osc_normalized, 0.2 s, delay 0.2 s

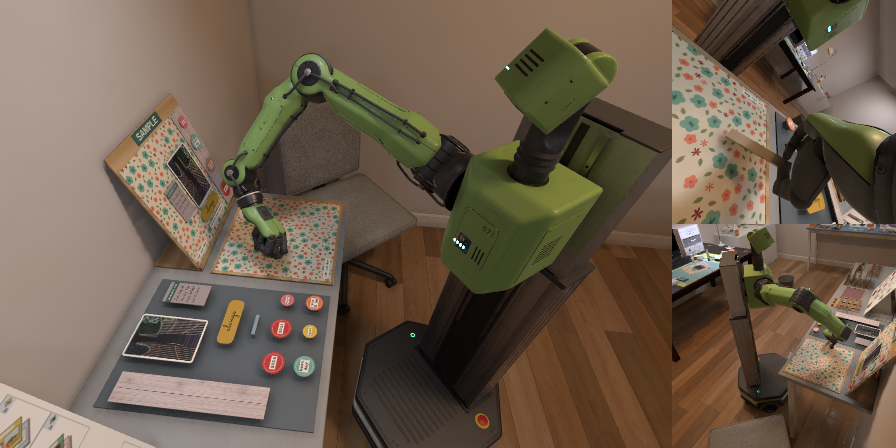R 425 -330 51, 31 27 -91, -44 89 11, 3, tips 18 34 106, 19 59 108, 6 45 65, -10 42 58. Base. Camera 614 260 761, -40 -60 -69, -86 52 4

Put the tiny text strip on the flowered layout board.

[0.027, -0.056, 0.054, 0.105, -0.197, 0.000, 1.00, 0.000, 0.000, 0.000, 0.000, 0.000, 0.000, 0.000, 0.000, 0.000, 0.000, 0.000, 0.000, 0.000, 0.000, 0.000]
